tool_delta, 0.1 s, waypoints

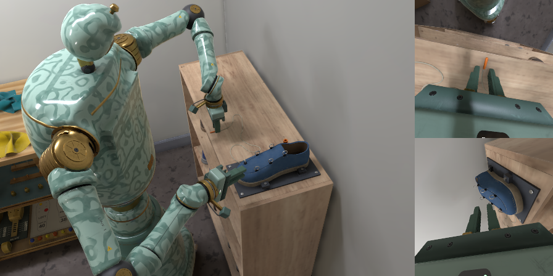R 26 898 746, 76 22 62, -23 97 -6, 15. L -51 991 1058, 1 100 1, -25 -1 97, 20. Base. Camera 1016, -6 70 71, 100 9 0

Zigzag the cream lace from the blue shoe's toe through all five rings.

R500500499500499499500 L499500508500500500500 B500500500
